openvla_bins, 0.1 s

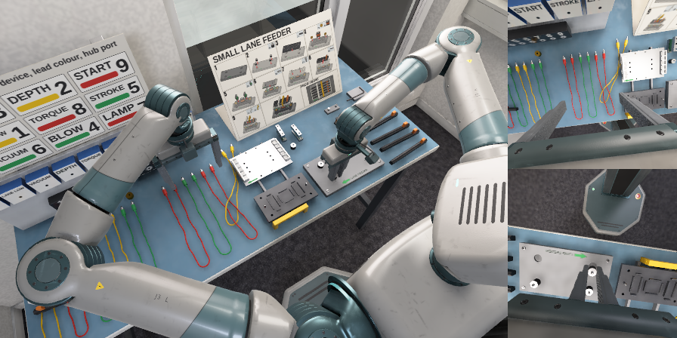R 268 19 984, 5 52 85, -87 44 -23, 19. L -159 10 813, 4 53 85, 87 -44 23, 128. Base. Camera 1775, -4 -52 -85

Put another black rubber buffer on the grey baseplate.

128 128 128 128 128 128 0 128 128 128 128 128 128 255 128 128 128
